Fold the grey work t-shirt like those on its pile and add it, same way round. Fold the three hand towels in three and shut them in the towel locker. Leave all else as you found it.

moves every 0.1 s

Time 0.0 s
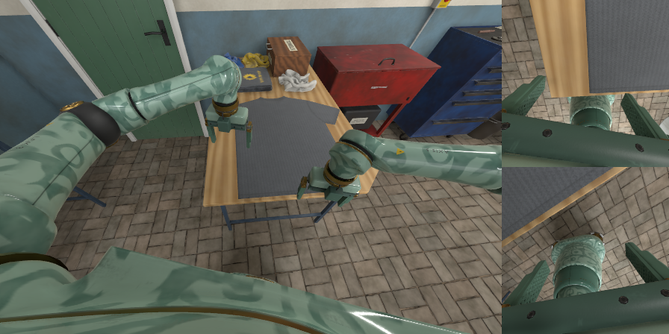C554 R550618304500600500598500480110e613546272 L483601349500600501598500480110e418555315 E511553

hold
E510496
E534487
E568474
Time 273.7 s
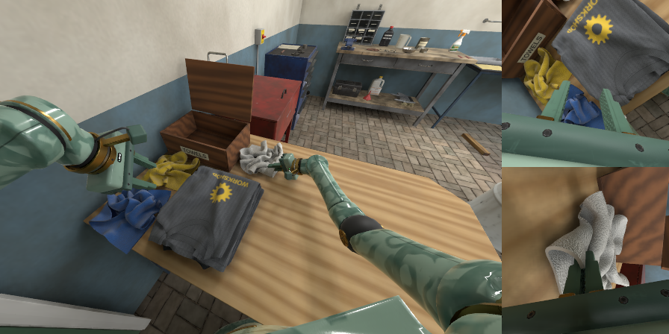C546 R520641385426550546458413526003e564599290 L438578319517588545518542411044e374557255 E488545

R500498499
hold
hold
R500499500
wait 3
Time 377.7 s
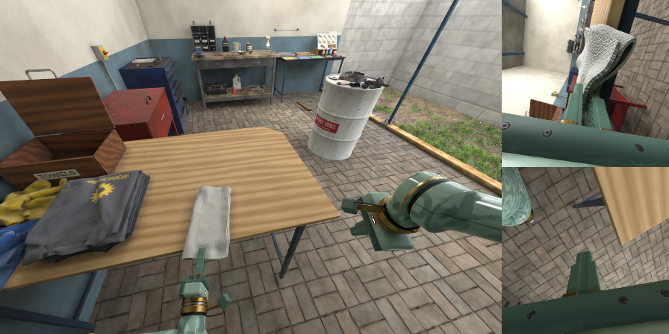C543 R568607301500597526501474597000e631554252 L459644306495500600500600500009e400608242 E500542

L500500500500500500497
L500499500e500499504
L500490502499500500500
L500479505498500500500
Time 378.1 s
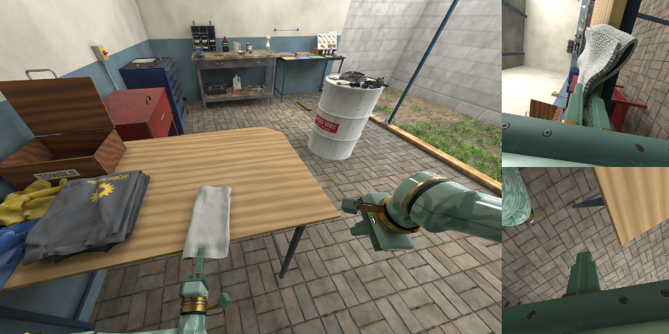C543 R568607301500597526501474597000e631554252 L459642307495500600500600500008e399607243 E500542

L500473507498500500500
L500470510498500500500
L499467514498500500500
L499464517498500500500e489487514
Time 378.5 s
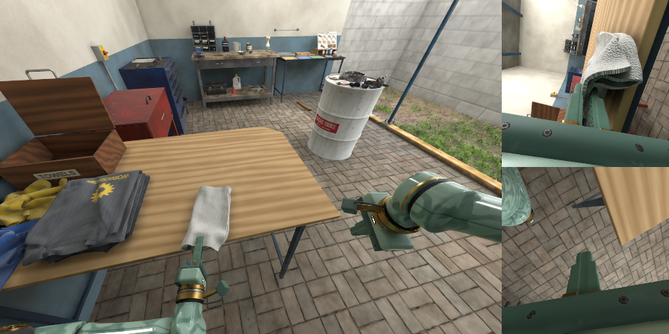C543 R568607301500597526501474597000e631554252 L459630311495504600500600496008e394603246 E500542

L499462520498500500500e490486518
L499460524498500499500
L499460526
L499461526498500500500
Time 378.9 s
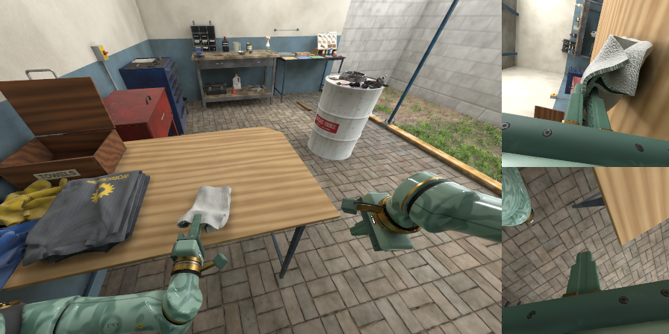C543 R568607301500597526501474597000e631554252 L459613321495507600501600493008e390597254 E500542

L499461525498500500500
L499461525e498487520
L500464525499500500500e500487522
L500464526498500500500e501487521
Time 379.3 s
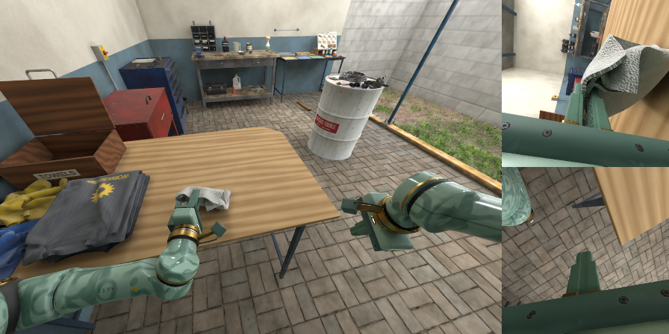C543 R568607301500597526501474597000e631554252 L458597332495510599500600490008e390592262 E500542

L500465525e502487520
L499465524498500499500
L498465524
L497466523498500500500
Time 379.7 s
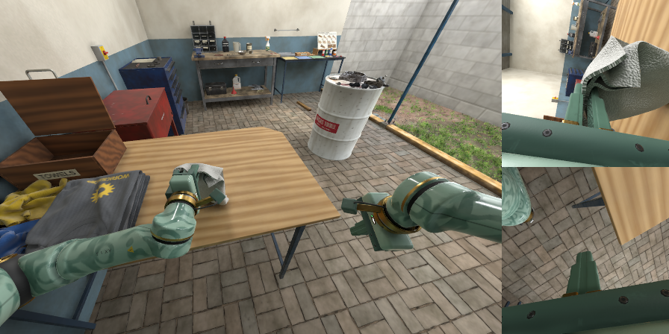C543 R568607301500597526501474597000e631554252 L458582343495512599501599488008e391587270 E500542

L495467522
L493466521499499500500
L490466519498498499500e500482515
L487468518498498499500e498480514
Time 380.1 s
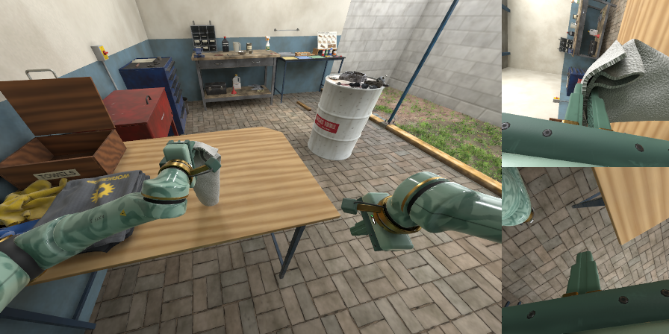C543 R568607301500597526501474597000e631554252 L455568352494515599501599485008e392580277 E500542

L486469515499498500500
L485470513499498500500
L484472510498497500500
L482473507498495500500
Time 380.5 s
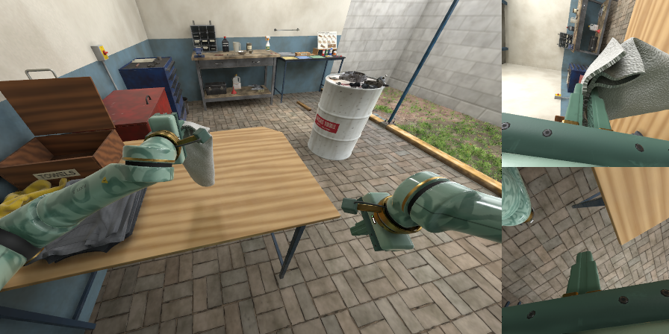C543 R568606301500597526501474597000e631554252 L449555358491517598502598483008e391573281 E500542

L480474505499494500500
L478475504499494500500
L475477501498495499500
L474478498498495499500e491486498
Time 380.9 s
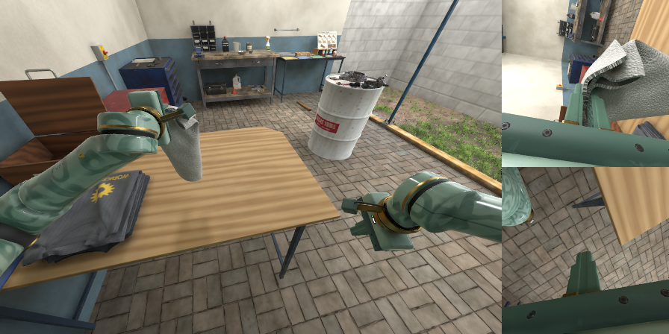C543 R568607301500597526501474597000e631554252 L439545360483520597504598481008e389568282 E500542

L482486498499496500500e493490498
hold
hold
hold
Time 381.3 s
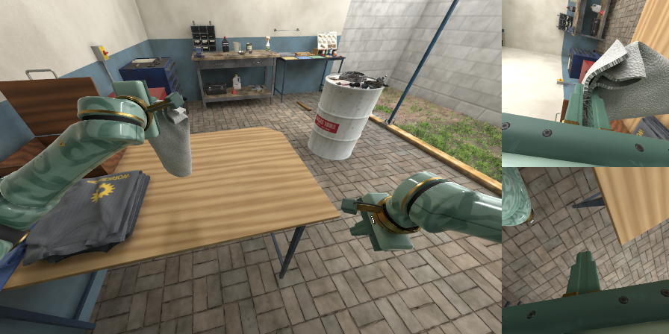C543 R568607301500597526501474597000e631554252 L435542360480521596504598480008e388566282 E500542

L500499499
hold
hold
hold
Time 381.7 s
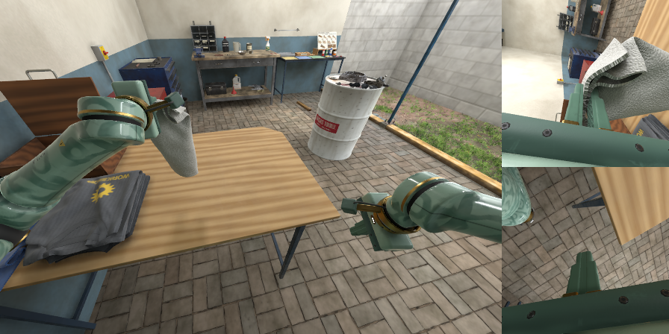C543 R568607301500597526501474597000e631554252 L435542360479521596504598480008e388566282 E500542

hold
hold
hold
hold
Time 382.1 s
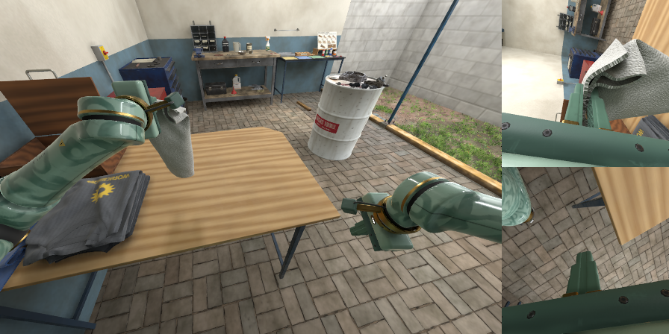C543 R568607301500597526501474597000e631554252 L435542360479521596504598480008e388566282 E500542

hold
hold
hold
hold
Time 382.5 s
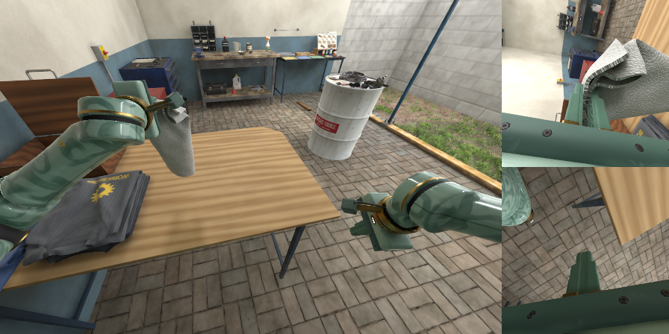C543 R568607301500597526501474597000e631554252 L435542360480521596504598480008e388566282 E500542

hold
hold
hold
hold
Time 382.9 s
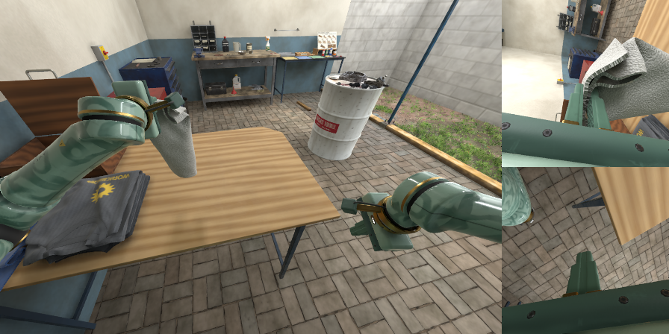C543 R568607301500597526501474597000e631554252 L435542360479521596504598480008e388566282 E500542

hold
hold
hold
hold
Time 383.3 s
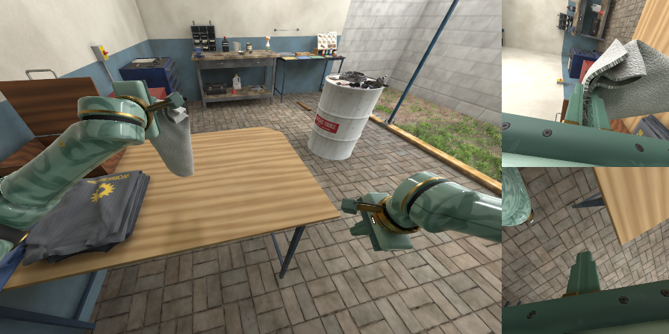C543 R568607301500597526501474597000e631554252 L435542360479521596504598480008e388566282 E500542

hold
hold
hold
hold
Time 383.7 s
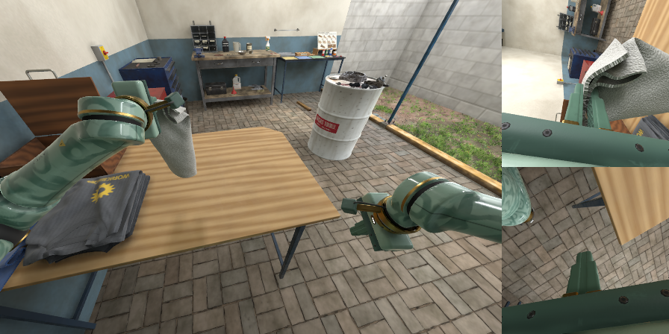C543 R568607301500597526501474597000e631554252 L435542360479521596504598480008e388566282 E500542

hold
hold
hold
hold
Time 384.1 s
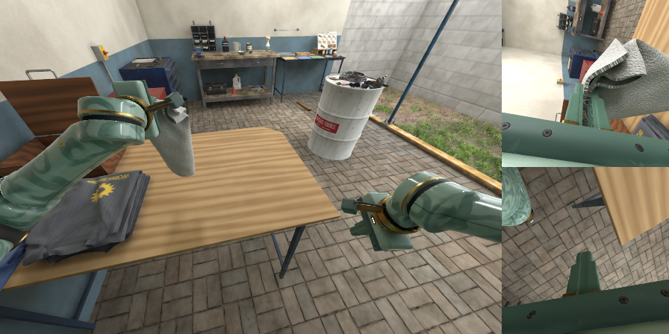C543 R568607301500597526501474597000e631554252 L435542360479521596504598480008e388566282 E500542

hold
hold
hold
hold
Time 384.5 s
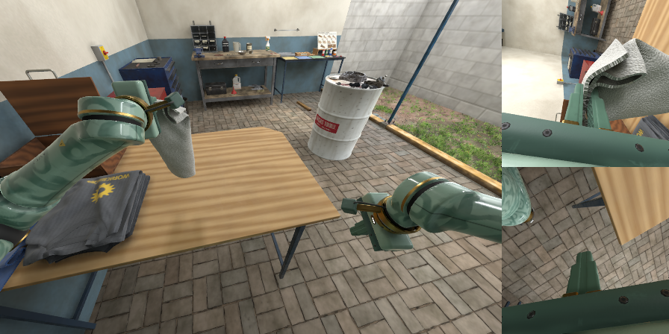C543 R568607301500597526501474597000e631554252 L435542360479521596504598480008e388566282 E500542

hold
hold
hold
hold
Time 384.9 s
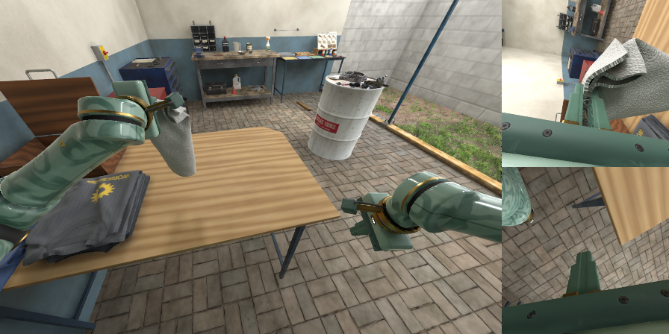C543 R568607301500597526501474597000e631554252 L435542360479521596504598480008e388566282 E500542

hold
hold
hold
hold
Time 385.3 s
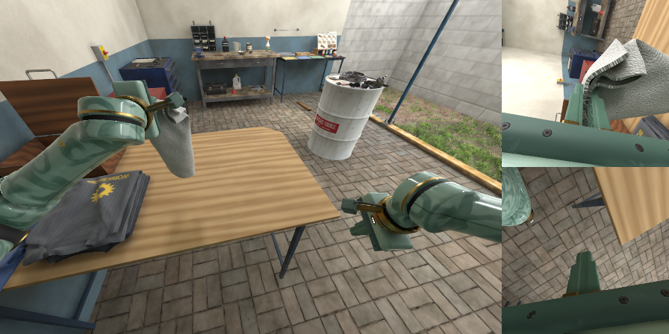C543 R568607301500597526501474597000e631554252 L435542360479521596504598480008e388566282 E500542

hold
hold
hold
hold
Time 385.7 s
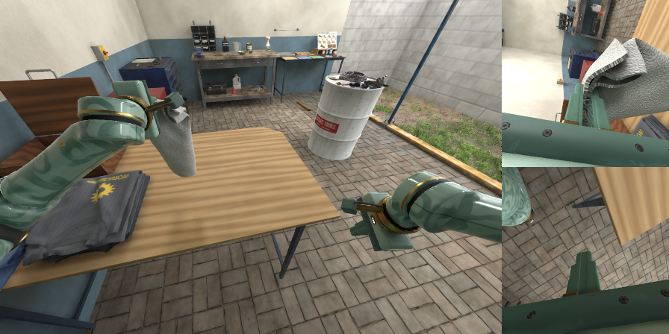C543 R568607301500597526501474597000e631554252 L435542360479521596504598480008e388566282 E500542

hold
hold
hold
hold
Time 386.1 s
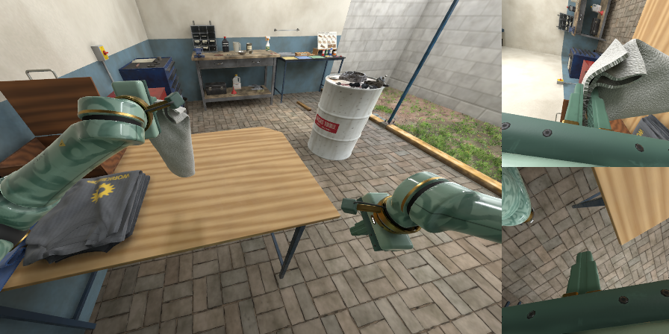C543 R568607301500597526501474597000e631554252 L435542360479521596504598480008e388566282 E500542

B500503499
B502509497
B505517495
B508525494
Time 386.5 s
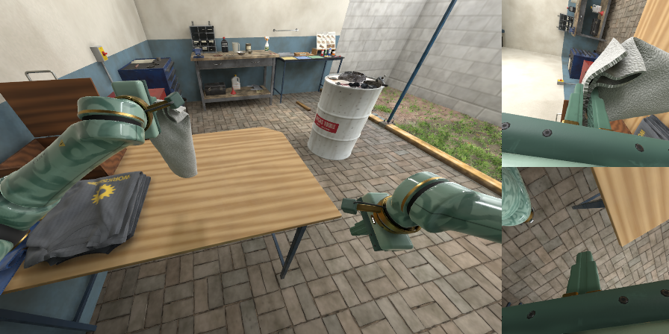C543 R568607301500597526501474597000e630554252 L435541360479520596504598480008e387566282 E500542

B510533492
B512540489
B514547487
B516552486
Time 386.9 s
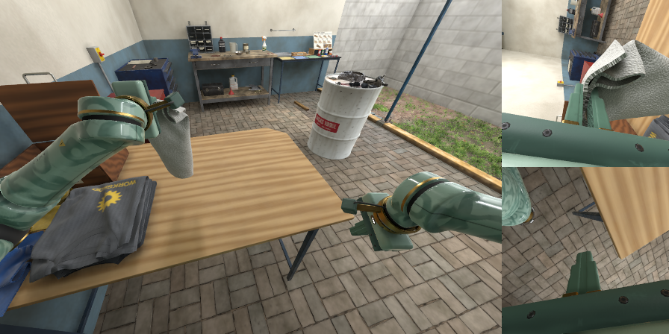C543 R568607301500597526501474597000e631554252 L435541360479520596504598480008e387566282 E500542

B518558484
B519562483
B519565483
B521568482
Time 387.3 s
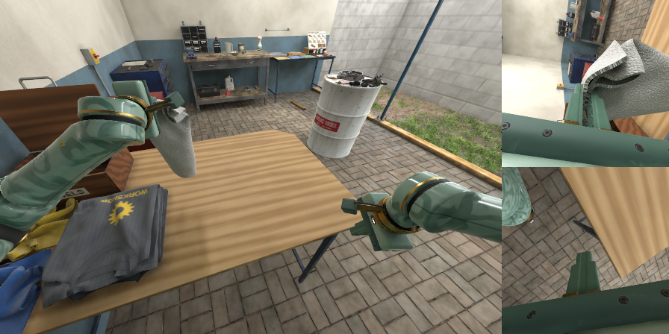C543 R568607301500597526501474597000e630554252 L435541360479521596504598480008e387566282 E500542

B521568482
B521569481
B521567482
B520566483
